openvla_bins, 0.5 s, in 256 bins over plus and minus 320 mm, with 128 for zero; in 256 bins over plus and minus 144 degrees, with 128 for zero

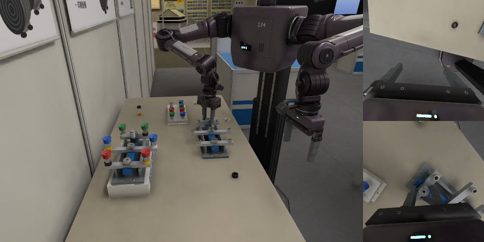R 135 -10 1245, 1 90 43, 75 28 -60, 35. L 366 82 776, 2 90 44, -20 -42 88, 110. Base. Camera 609, -2 -90 -44

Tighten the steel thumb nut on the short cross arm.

128 128 128 128 113 121 82 128 128 128 128 128 128 255 128 128 128
